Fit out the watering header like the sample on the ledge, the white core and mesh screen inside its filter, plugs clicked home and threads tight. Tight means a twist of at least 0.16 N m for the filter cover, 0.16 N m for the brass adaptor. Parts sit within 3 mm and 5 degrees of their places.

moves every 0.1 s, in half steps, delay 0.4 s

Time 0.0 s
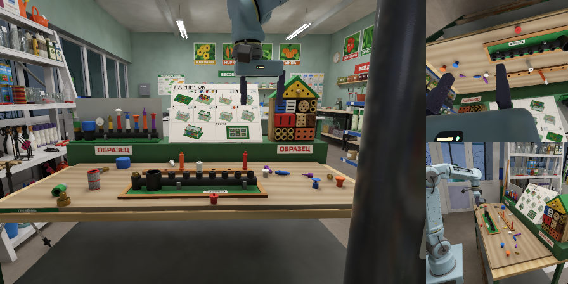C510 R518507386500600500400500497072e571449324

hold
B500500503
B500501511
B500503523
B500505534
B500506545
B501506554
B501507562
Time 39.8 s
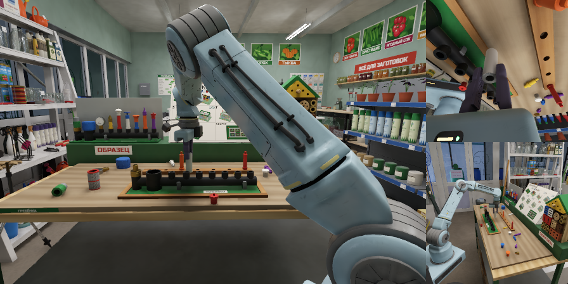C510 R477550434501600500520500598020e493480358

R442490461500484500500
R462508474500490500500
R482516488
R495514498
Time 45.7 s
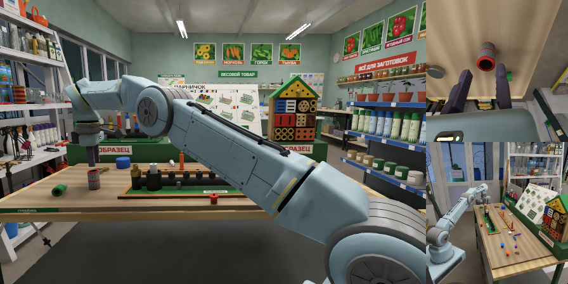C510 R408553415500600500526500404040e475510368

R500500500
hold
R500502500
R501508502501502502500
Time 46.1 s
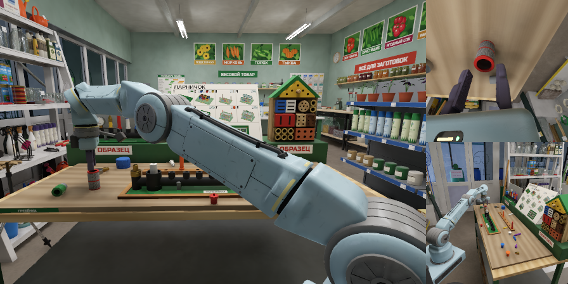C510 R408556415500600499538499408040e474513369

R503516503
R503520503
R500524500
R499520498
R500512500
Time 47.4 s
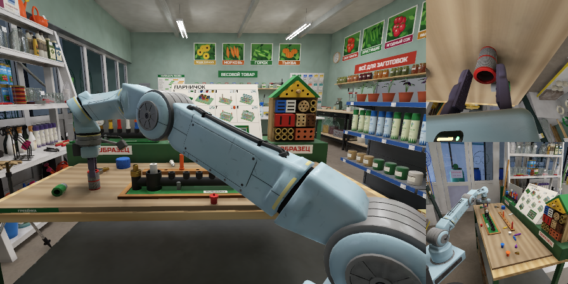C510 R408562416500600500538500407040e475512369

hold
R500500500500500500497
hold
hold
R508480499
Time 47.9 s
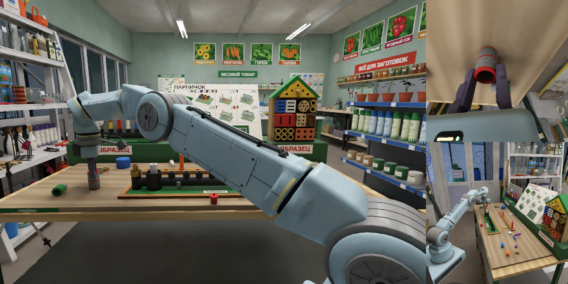C510 R408562416500600500538500407031e475513369

R523460498500504500500
R547440494502510499500
R567432491500514500500
R579426488500516500500
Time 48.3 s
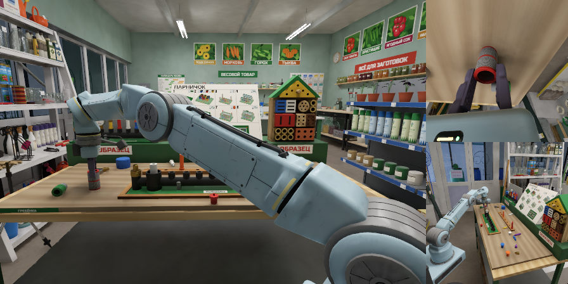C510 R408562416500600500538500407031e475513369

R584430489500518500500
R586434488500520500500
R588438489500522500500
R593446490499522498500
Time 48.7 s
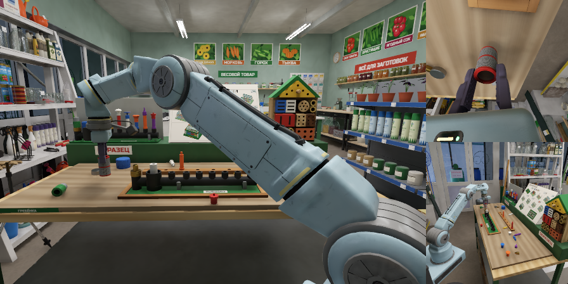C510 R417550415500600500532500405031e483497367

R594462487499522498500
R578498491500518500500
R555530493500510500500
R529540497499504498500
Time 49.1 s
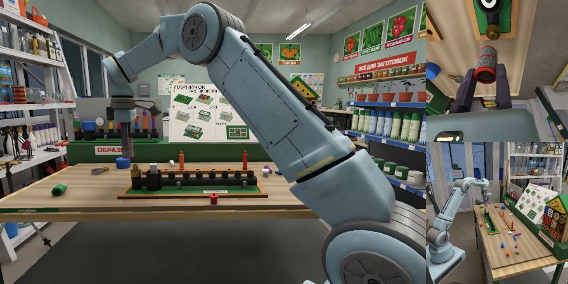C510 R438534413499600500515501401031e499477361

R510532498
R500516500
R500506500
R500500500
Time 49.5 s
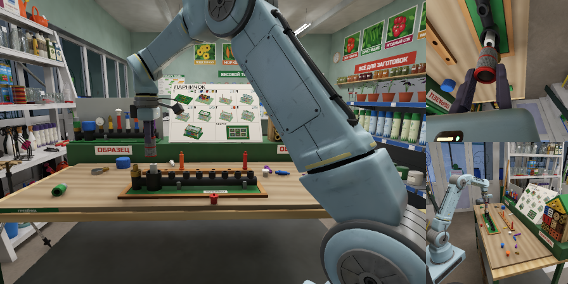C510 R453536411500600500504500400031e511467355

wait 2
R502504499
R503508501
R503510501
R500510500e494502496
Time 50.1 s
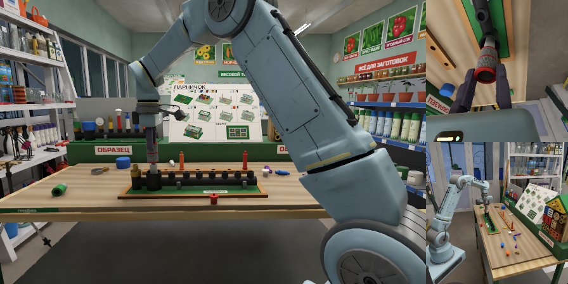C510 R454539411500600500504500400031e511467355

R500508500
hold
hold
hold
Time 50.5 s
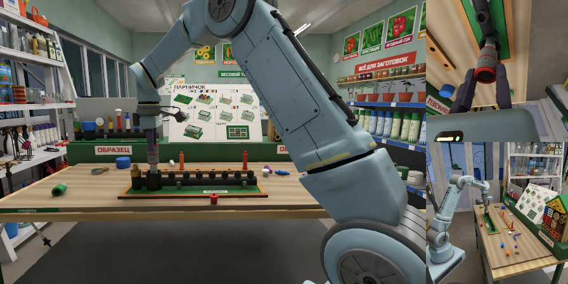C510 R454540411500600500504500400031e511467356

R500512500
R500526500
R500538500
R500544500
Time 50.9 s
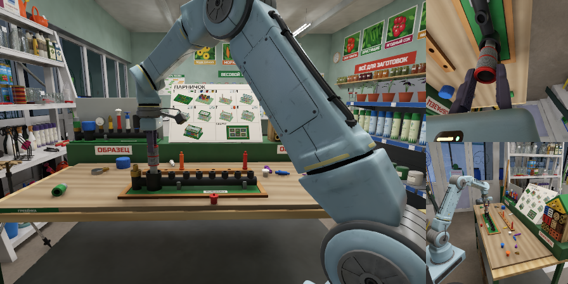C510 R454541411500600500504500400031e510468355

R500546500
R500542500
R500532500
R499520498
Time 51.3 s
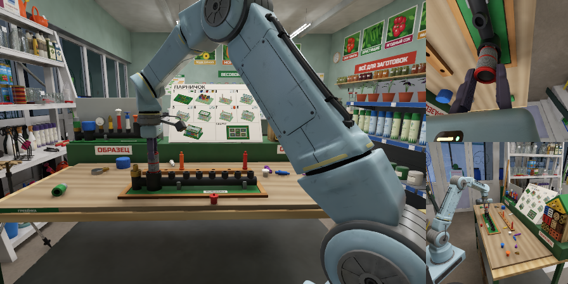C510 R454546411500600500504500400031e509469356

R499510498
hold
hold
R500500500500500500507
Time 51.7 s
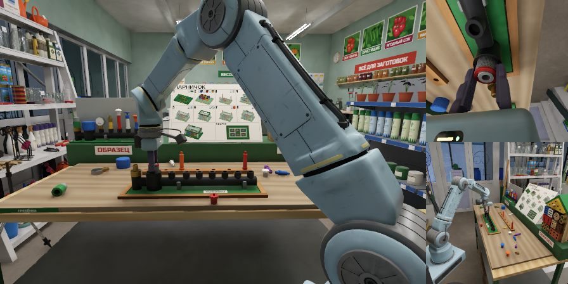C510 R454556411500600500504500400031e507471358

hold
R499500498
R500496496
R500478496503498501500
R498462501505490502500
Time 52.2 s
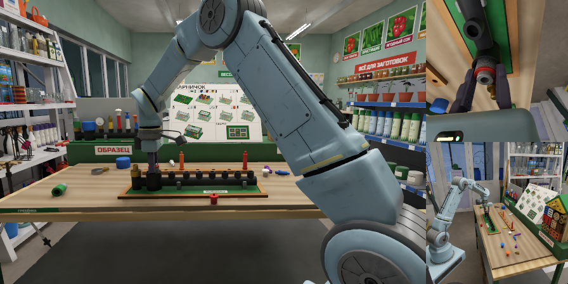C510 R454556411500600500504500400032e507471358

R491464514514472503500
R483476533524452506523
R474486544527444504500
R470492555531444503500
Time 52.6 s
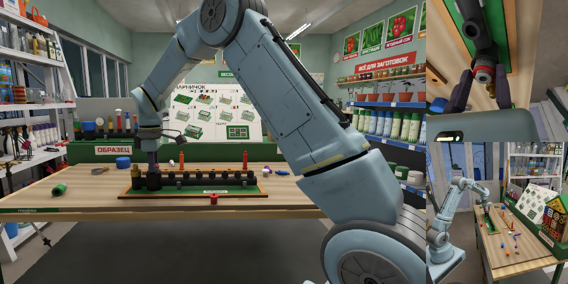C510 R454556411500600500504500400038e508470357

R462500562532444500500
R462502567533446498500
R459506570536446492500
R457506572537446490500
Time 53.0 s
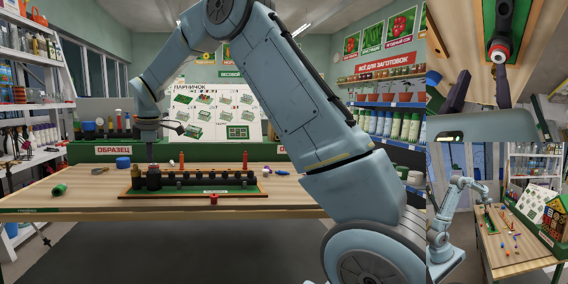C510 R451549415495599513529514405042e510468356

R456508573537450490500
R456512575538452487500
R456514575539454485500
R455514578540454482500
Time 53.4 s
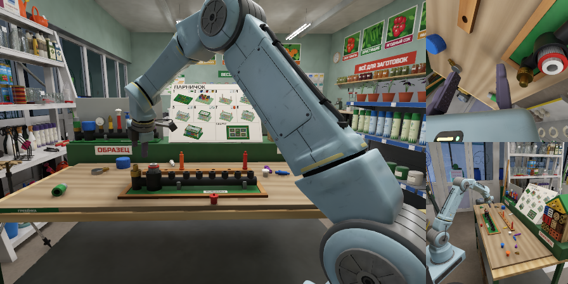C510 R442549431485592535569535436061e507473361

R456514575540458480500
R456516575541458478500
R457518572542460475500
R459518572543464472500
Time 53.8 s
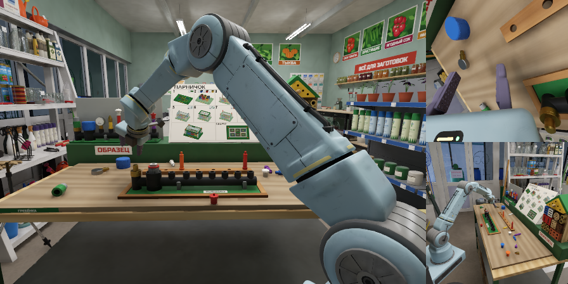C510 R432551447477582553589540478061e501481368

R464518561539468474500
R470518550534474478500
R480516536525484486500
R488516524514492492500
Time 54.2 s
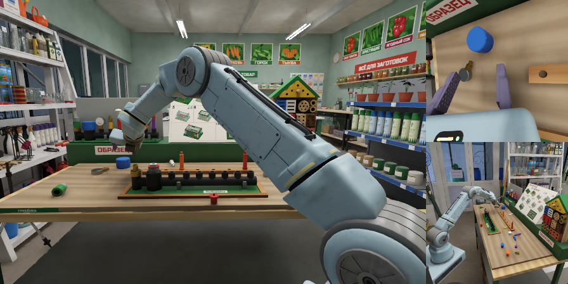C510 R422554463470568567595525517061e493493374

R496508512507496495500
hold
hold
hold
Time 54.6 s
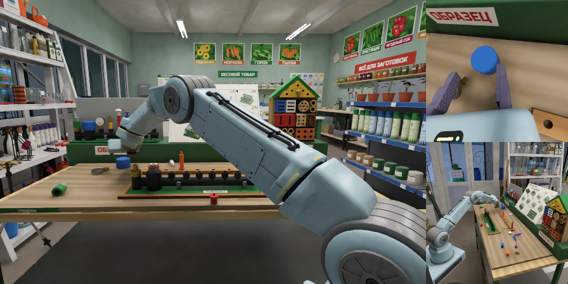C510 R416558474466555577592503539061e486505377

R497510510
R497522519
R493530526
R491524525
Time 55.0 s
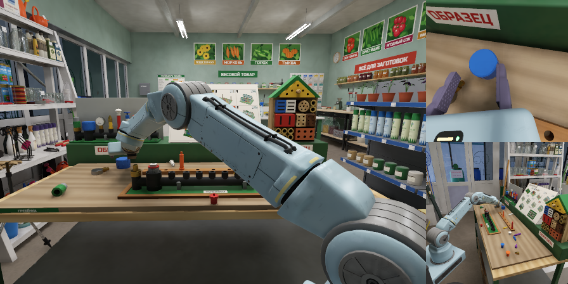C510 R415559475466553578591499541061e485507378

R492520523
R494514513
R493506505
R494502500
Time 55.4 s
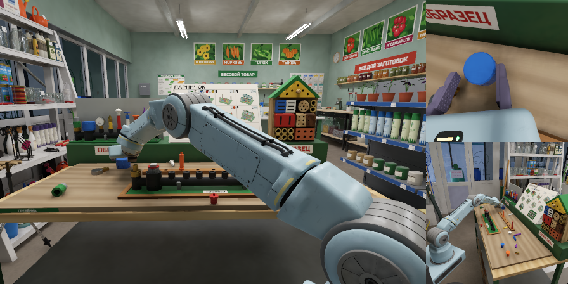C510 R414564479466553578591499540061e485513381

hold
hold
R499500498500500500481
hold
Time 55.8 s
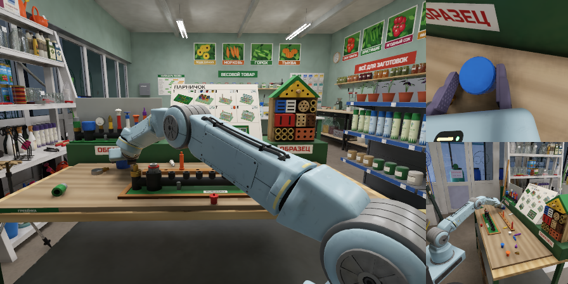C510 R412566482466553578591500541061e484519384

hold
R501500502
hold
hold
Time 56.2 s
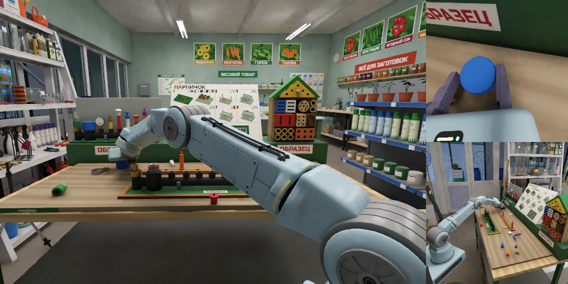C510 R412566481466553578591500541057e484520384

hold
hold
R501488497494508500500
R506478489486518501500
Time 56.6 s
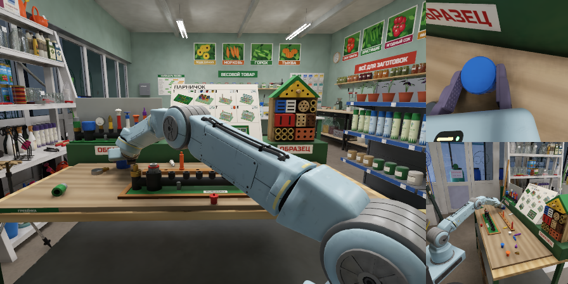C510 R412566481466553578591500541052e484520384

R521470470477532502500
R532468449470546501500
R542466432470554501500
R545468422474554499500
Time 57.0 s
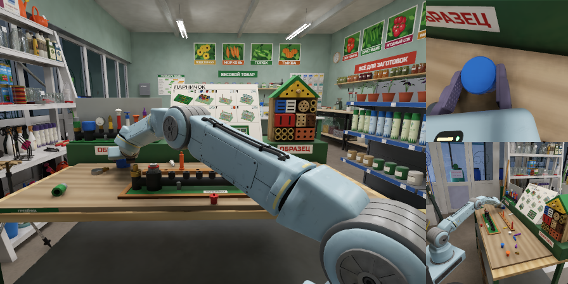C510 R412565481469556577593501536052e484520384

R552466418478556498500
R556466412483558496500
R557468409489556494500
R556468407493556492500
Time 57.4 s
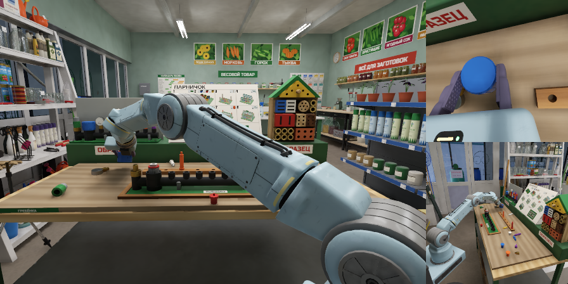C510 R420558470494570571600506502052e482513379

R555468405496556489500
R555468405499556487500
R557470405505556485500
R556472407509554484500
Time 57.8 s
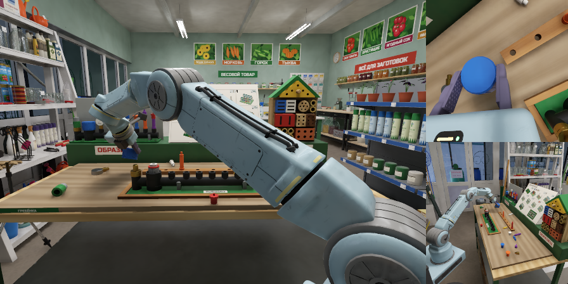C510 R432551451523578559592502462052e481501368

R556476407514554480500
R553480411517552476500
R545490422519548477500
R535500441518538480500
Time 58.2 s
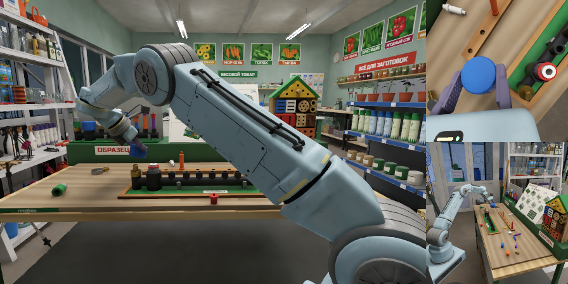C510 R444544430551573544569495428052e479493356

R522510463513526484500
R512516482509514490500
R505512496504506494500
R502504499
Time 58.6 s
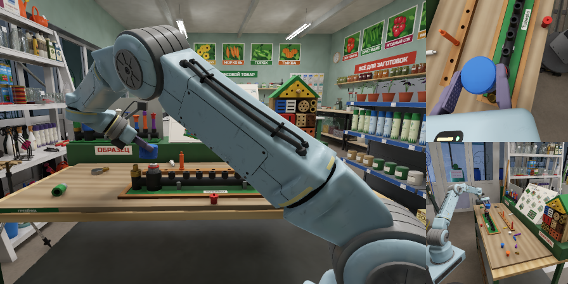C510 R455541413575560530538498408052e476490345

hold
hold
R500510500497500499500
R502520499
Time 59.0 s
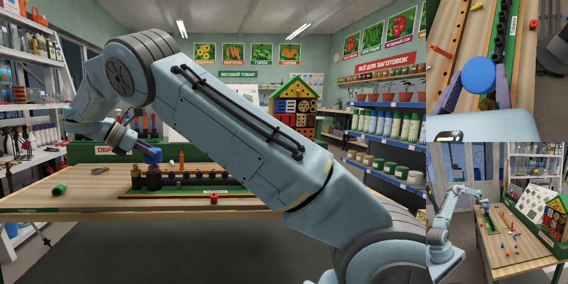C510 R457543409581553525529501404052e473492342

R502526499
R500526500
R498522501
R500516500
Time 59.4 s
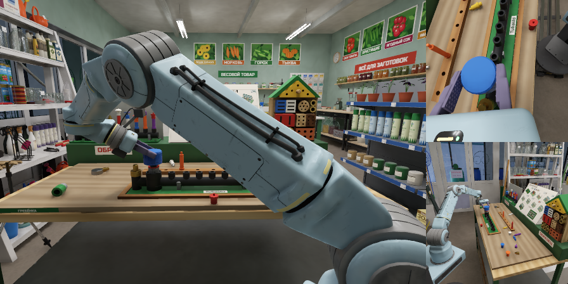C510 R457545409581553525529500404052e473493342

R500510500
R500508500
hold
R500504500500500500500
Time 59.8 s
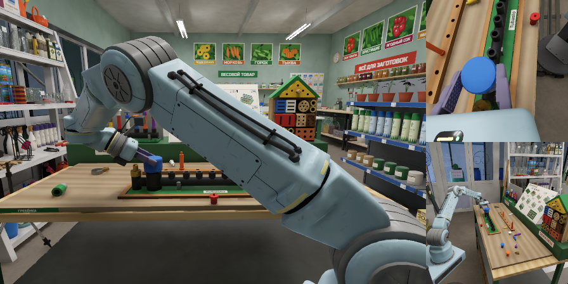C510 R457549409581553524529500404052e472495343

hold
hold
R499502498500500500510
R501500497
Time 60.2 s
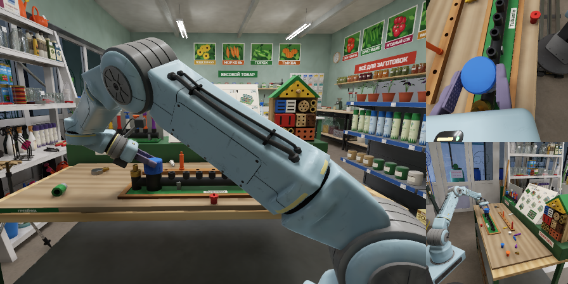C510 R457551409581553524529499404052e471495344

R502494495
R502490495499500503500
R500494496496500517500
R501502497492500533500
R502504499487502550500
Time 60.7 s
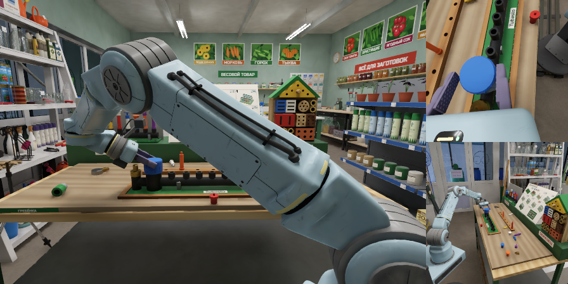C510 R457551409581553524529499404062e471495343

R498506501483500560500
R497504499482500565500
R497504497482496565500
R503502501481474555500
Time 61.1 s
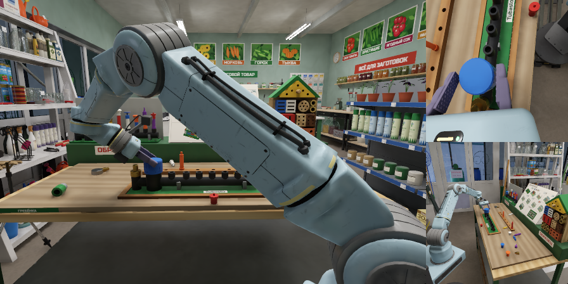C510 R458550408571567521529499404062e476489344

R509500505483450543500
R512500508481430533500
R516500513480418527500
R515500518483414517500
